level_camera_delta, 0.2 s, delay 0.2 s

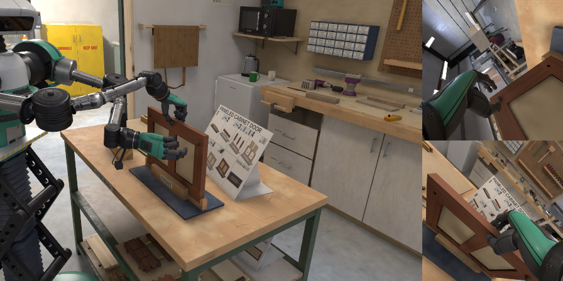R -119 420 1228, 6 100 6, 67 -9 74, 12, tips 20 43 120, 22 72 125, 3 68 124, -10 40 66, -21 39 60. L -81 450 1059, 78 12 61, -61 -9 79, 32, tips 16 -24 125, 24 -71 126, 6 -71 126, -10 -40 66, -21 -39 59. Base. Camera 700, 2 37 93, 100 -6 0

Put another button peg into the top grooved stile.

R500500500500500500488t502529482i499479493m501483493r500500500l500500499 L431522556508503533501t500502500i500500500m500500500r500500500l500500500 B500500500
